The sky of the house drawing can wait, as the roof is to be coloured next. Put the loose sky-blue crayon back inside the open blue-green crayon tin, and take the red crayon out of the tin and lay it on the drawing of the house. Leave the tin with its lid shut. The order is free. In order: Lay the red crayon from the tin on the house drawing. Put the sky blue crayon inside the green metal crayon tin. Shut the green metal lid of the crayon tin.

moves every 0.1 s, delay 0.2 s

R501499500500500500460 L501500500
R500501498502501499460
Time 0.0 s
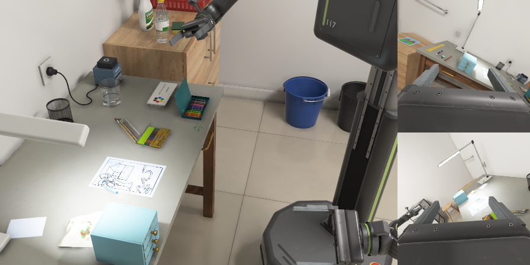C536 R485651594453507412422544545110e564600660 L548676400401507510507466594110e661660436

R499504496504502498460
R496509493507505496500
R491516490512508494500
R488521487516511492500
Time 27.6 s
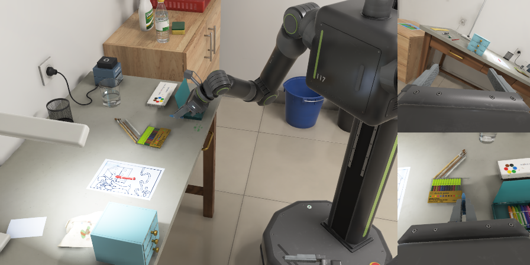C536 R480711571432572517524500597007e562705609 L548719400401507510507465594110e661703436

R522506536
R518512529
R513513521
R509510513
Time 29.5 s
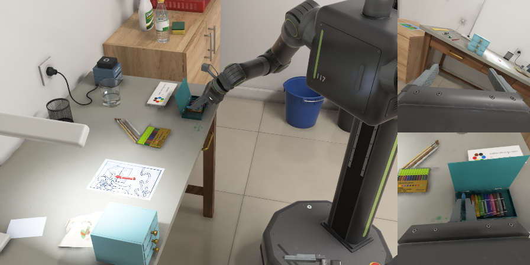C536 R492718590433572517524500597007e576691635 L548719400401507510507465594110e661703436

R498511500
R499512500
R500510500
R501508501
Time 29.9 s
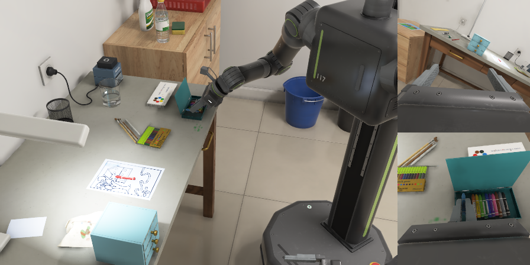C536 R491722590433572517525500597007e578693632 L548719400401507510507465594110e661703436

R500505501500500500510
R500502501500500500505
R501500500
hold
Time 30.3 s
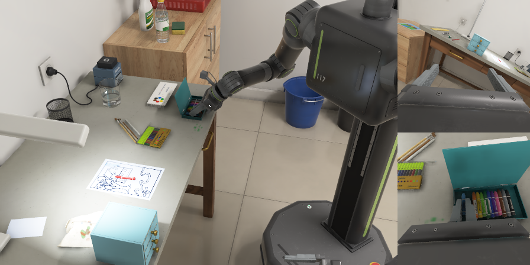C536 R491725590433572517525500597007e580694631 L548719400401507510507465594110e661703436

hold
hold
hold
hold
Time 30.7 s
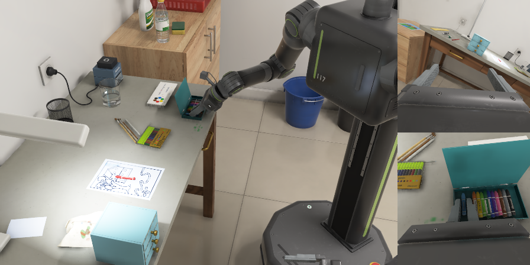C536 R491725590433572517524500597012e580694631 L548719400401507510507465594110e661703436

R500496500
R500490501
R499481505
R498473509499500499500
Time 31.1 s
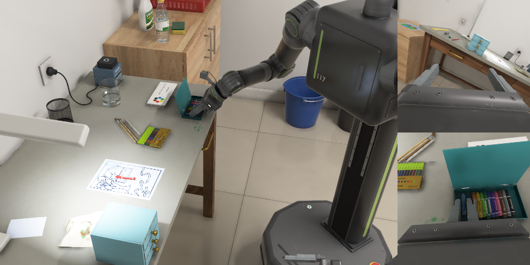C536 R491724590433572517525500597012e579693632 L548719400401507510507465594110e661703436

R497467515499500497500
R495463519499500497500
R493466519499500497500
R491472517500500497500
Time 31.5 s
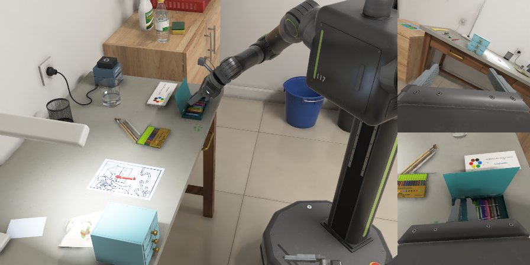C536 R489710596435574516524500597012e564671649 L548719400401507510507466594110e661703436

R490476516500500497500
R482483516499500497500
R474491516499500496500
R473500514
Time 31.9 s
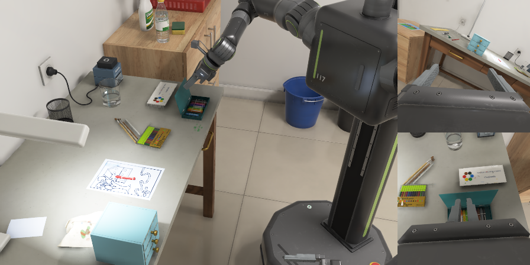C536 R483700603439577515524500597012e548633656 L548719400401507510507466594110e661703436

R479507510500500498500
R493512505
R507512500
R520508496
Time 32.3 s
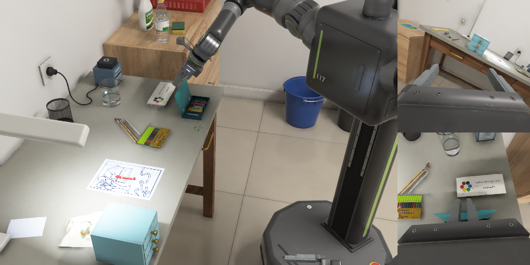C536 R474703608442580515525500597012e546634656 L548719400401507510507466594110e661703436

R528502494
R531502493
R530505493
R529509493
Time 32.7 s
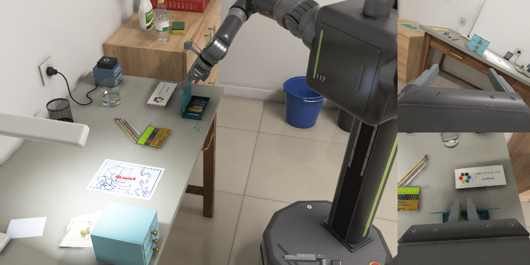C536 R485706605441580515524500597012e551638657 L548719400401507510507466594110e661703436

R527513494
R524518495
R521521495
R515522496
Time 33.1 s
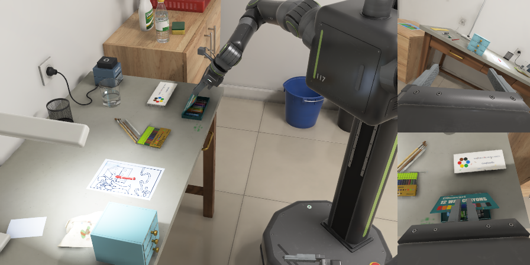C536 R496712603441580515525500597012e563654657 L548719400401507510507466594110e661703436

R510520498
R506515499
R504511499
R502508500
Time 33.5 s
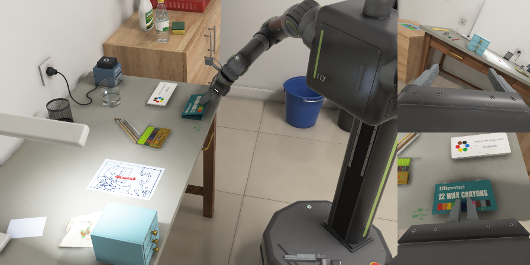C536 R501720601441579515525500597012e576670652 L548719400401507510507466594110e661703436

R501505500
R501503500
R501503500
hold
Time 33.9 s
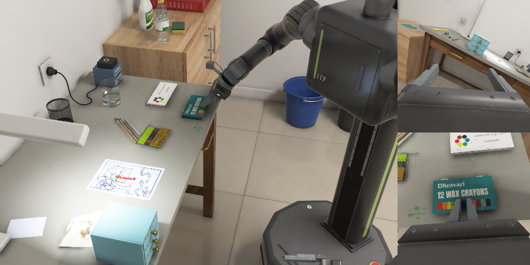C536 R501723601441579515524499597012e578673650 L548719400401507510507466594110e661703436

hold
R501500501499500498500
R501496501
R500485501499500497500
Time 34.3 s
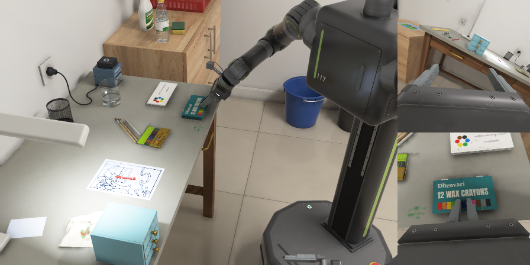C536 R501723601441580515524500597012e578673650 L548719400401507510507465594110e661703436

R501475500498500496540
R501468500499500496540
R500467500499500496540
R500473500499500497540
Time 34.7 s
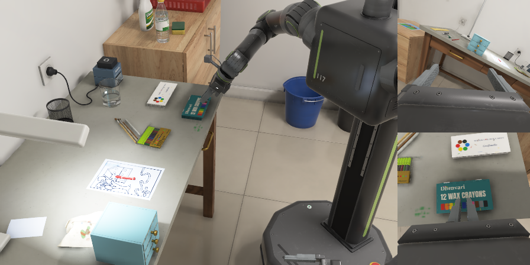C536 R501713601445583514524500597012e565655657 L548719400401507510507466594110e661703436

R501482500500500498540
R501490500500500499540
R501496500500500500538
hold
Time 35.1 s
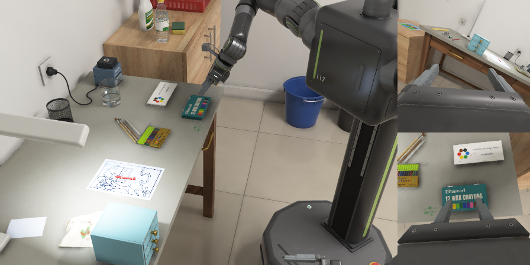C536 R501705601448585513524500597054e551631658 L548719400401507510507465594110e661703436

R501499501500500500500
hold
hold
hold
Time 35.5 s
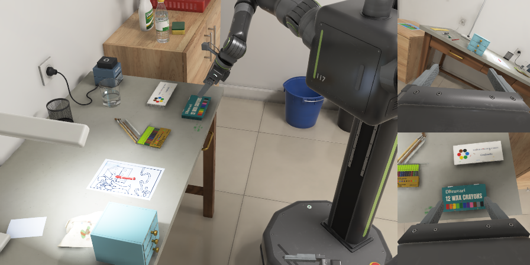C536 R501705601448585513525500597090e551630658 L548719400401507510507466594110e661703436

hold
hold
hold
hold
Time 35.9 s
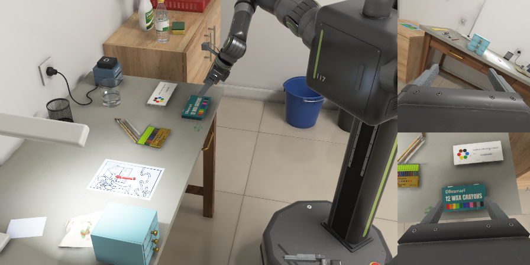C536 R501705601448585513525500597090e551630658 L548719400401507510507466594110e661703436

hold
hold
hold
hold
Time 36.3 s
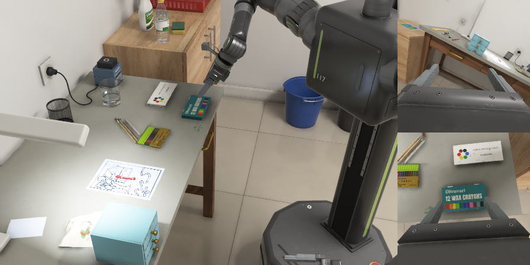C536 R501705601448585513525500597090e551630658 L548719400401507510507466594110e661703436

hold
hold
hold
hold
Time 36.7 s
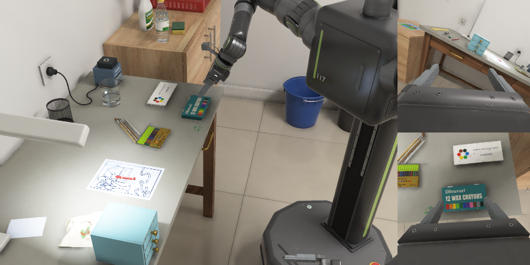C536 R501705601448585513525500597090e551630658 L548719400401507510507466594110e661703436

hold
hold
hold
hold
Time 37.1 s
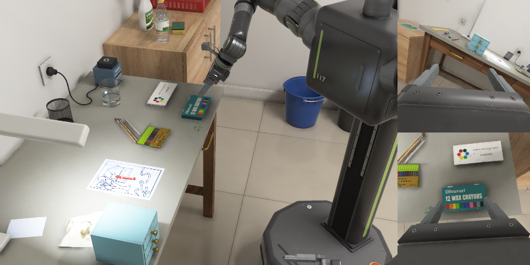C536 R501705601448585513525500597090e551630658 L548719400401507510507466594110e661703436

done
